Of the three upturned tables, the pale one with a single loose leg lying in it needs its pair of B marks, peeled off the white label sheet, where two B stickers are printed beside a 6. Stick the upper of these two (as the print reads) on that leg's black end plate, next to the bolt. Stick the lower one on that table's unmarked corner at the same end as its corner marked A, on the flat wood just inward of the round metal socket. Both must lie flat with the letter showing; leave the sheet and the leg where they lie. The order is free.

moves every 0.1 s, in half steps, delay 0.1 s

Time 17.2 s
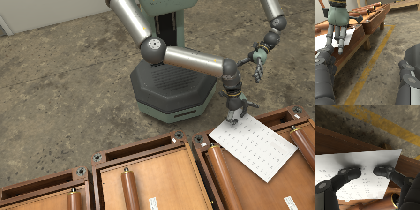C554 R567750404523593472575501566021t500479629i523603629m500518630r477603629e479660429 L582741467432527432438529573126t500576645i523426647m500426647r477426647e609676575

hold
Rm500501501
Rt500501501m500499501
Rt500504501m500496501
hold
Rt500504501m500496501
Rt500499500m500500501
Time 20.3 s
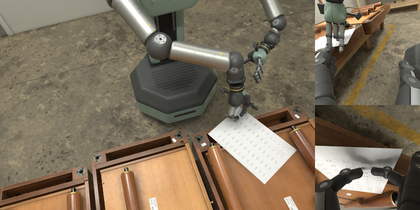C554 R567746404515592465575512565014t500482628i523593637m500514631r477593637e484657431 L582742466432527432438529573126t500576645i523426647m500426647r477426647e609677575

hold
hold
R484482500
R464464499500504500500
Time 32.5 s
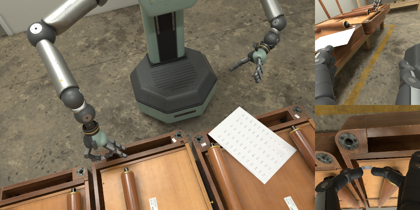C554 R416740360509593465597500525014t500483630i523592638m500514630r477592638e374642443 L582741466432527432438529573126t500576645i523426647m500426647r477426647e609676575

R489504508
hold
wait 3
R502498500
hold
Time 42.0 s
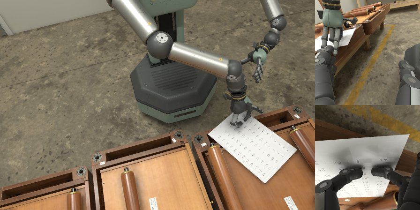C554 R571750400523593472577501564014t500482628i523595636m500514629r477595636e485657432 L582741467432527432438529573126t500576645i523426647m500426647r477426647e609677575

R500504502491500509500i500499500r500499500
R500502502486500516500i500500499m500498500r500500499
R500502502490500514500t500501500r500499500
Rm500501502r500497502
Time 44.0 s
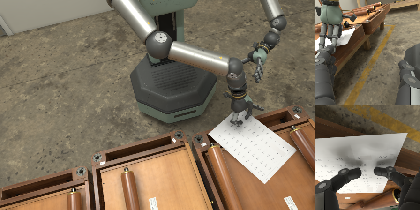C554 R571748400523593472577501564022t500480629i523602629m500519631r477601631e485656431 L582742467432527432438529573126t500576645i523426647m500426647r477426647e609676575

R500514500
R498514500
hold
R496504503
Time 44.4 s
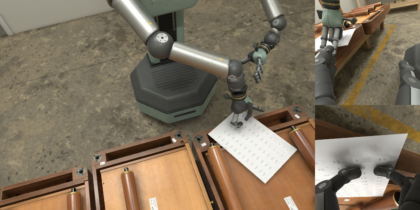C554 R571750400523593472577501564021t500480628i523603629m500519630r477601631e486657432 L582741467432527432438529573126t500576645i523426647m500426647r477426647e609676575

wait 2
Rt500503501m500497501r500502498
Rt500504501m500496501
hold
Rt500504501m500496501
Rm500496501
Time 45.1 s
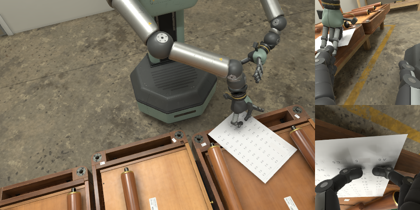C554 R571750400523593472577501564015t500483629i523603629m500515630r477601631e486657432 L582742467432527432438529573126t500576645i523426647m500426647r477426647e609677575

Rt500498500m500499500r500502498
Rt500500499i500497503m500496498r500500499
Rt500501498i500494505r500497502
Rt500502499m500495498r500496503
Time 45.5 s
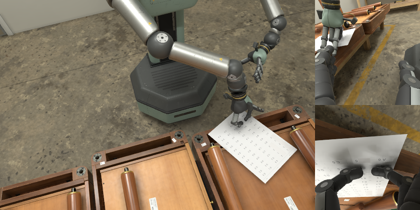C554 R571750400523593472577501564014t500483628i523601631m500514630r477597634e486657432 L582742467432527432438529573126t500576645i523426647m500426647r477426647e609677575

R496504501i500494505m500496499r500497503
Ri500494505r500499501
Ri500493505
hold
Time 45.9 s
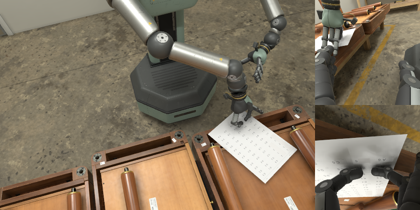C554 R571750400523593472577500564014t500483628i523593637m500514630r477594637e486657432 L582742467432527432438529573126t500576645i523426647m500426647r477426647e609677575

R496504501495502507500t500502500i500498501
R498504500488502514500i500498501m500497499
R498502500486500516500t500501500r500501499
Ri500499500m500499501r500501499
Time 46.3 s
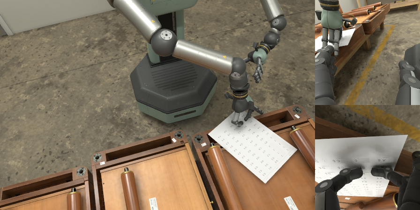C554 R571750401516593466577510564014t500482629i523590639m500514629r477595636e491656436 L582742467432527432438529573126t500576645i523426647m500426647r477426647e609677575

Ri500501499r500501499
Ri500503498
Rr500502498
R496502499i500503498
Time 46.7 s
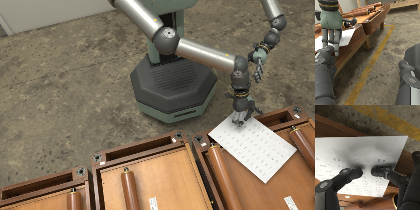C554 R571750401515593466576511564014t500482629i523591638m500514629r477595636e492656436 L582742467432527432438529573126t500576645i523426647m500426647r477426647e609677575

R496498499
R496492499
R496488499
R498482500t500502499r500503498
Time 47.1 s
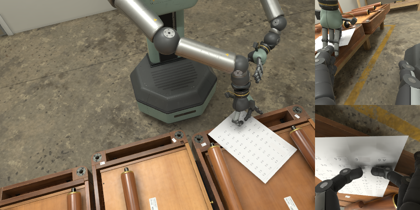C554 R571749400515593466576511564014t500482629i523593637m500514630r477594636e491656436 L582742466432527432438529573126t500576645i523426647m500426647r477426647e609677575

R498480500i500501500
R498482500t500502499
Rm500498499
Ri500501499
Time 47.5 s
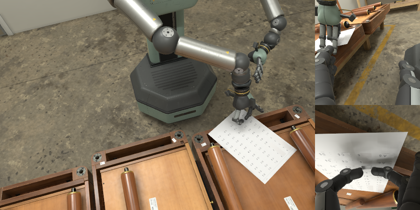C554 R571746400515593465576512563014t500483629i523594636m500514631r477597634e491654435 L582741466432527432438529573126t500576645i523426647m500426647r477426647e609676575

Ri500502498
hold
Ri500499500
R498494500
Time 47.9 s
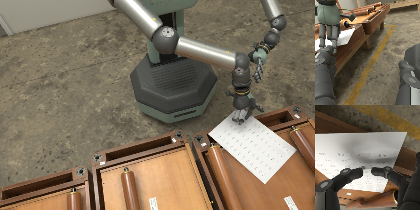C554 R571746400515593465576512563014t500483629i523595635m500514631r477597634e491654435 L582742467432527432438529573126t500576645i523426647m500426647r477426647e609676575

R498480486
R496466472502504498500e501476492
R492464471509512491500
R489470477517518481500
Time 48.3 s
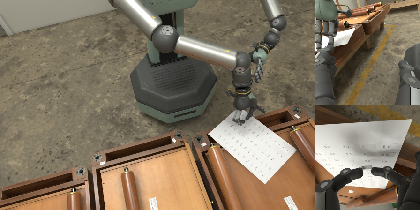C554 R571741396516593467579508561014t500483629i523593636m500514631r477597634e490651433 L582742466432527432438529573126t500576645i523426647m500426647r477426647e609677575

R484476476521522479500
R481478479521524479500
R479478481521524479500
R477478481519524479500
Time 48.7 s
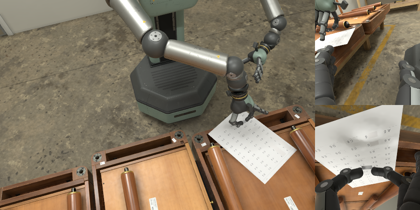C554 R567736391526594478588486546014t500483629i523593636m500514631r477597634e479651426 L582742466432527432438529573126t500576645i523426647m500426647r477426647e609677575

R473480480519526479500
R471482480519526481500
R469482480519526481500
R467480481519526481500
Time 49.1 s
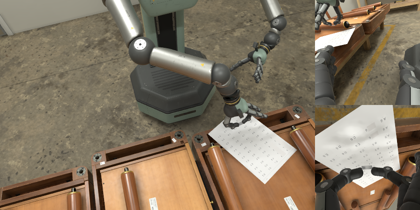C554 R562732387536592486592468524014t500483629i523594636m500514631r477597634e466654421 L582742467432527432438529573126t500576645i523426647m500426647r477426647e609677575

R465482483520526483500
R463484483520528483500
R461484484520528483500
R459486482520528483500
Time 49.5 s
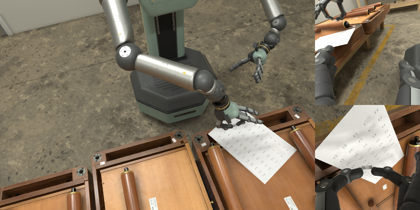C554 R554728383545589491589454500014t500483629i523594636m500514631r477597634e454658419 L582742466432527432438529573126t500576645i523426647m500426647r477426647e609677575

R457486482518528483500
R455486484518528483500
R453486483518528483500
R453486483518528483500
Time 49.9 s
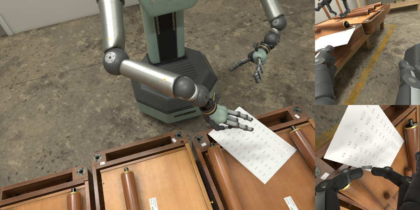C554 R545725379554584492580446474014t500483629i523594636m500514631r477597634e441663420 L582742466432527432438529573126t500576645i523426647m500426647r477426647e609677575

R451488485518530485500e441514509
R451488485518530485500
R449488483516530485500
R447492486516530485500
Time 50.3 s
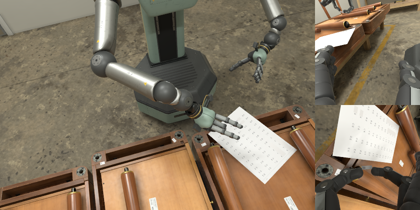C554 R534723375561579489565443450014t500483629i523594636m500514631r477597634e428666422 L582742467432527432438529573126t500576645i523426647m500426647r477426647e609677575

R445490484516530485500
R443490484516530484500
R443492486516530485500
R443494486516532485500
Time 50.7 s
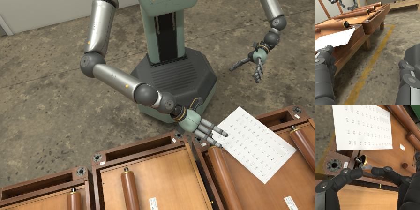C554 R522721371566573484545444430014t500483629i523594636m500514631r477597634e416671427 L582742467432527432438529573126t500576645i523426647m500426647r477426647e609677575

R441492486516532485500
R439494487514532486500
R441494486514532486500
R439496487514532486500
